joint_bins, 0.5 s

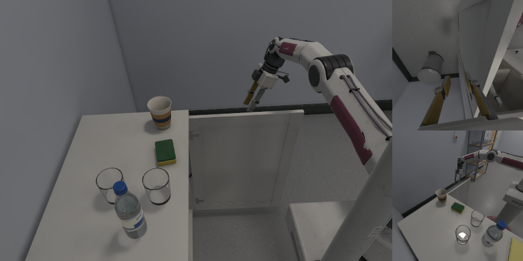R joints -9 74 38 -155 -70 81, 707 220 783, -7 39 -92, -99 -16 1, 42. Camera -299 426 1611, 72 3 -69, -2 -100 -6

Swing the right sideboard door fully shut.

128 129 128 128 128 128 74
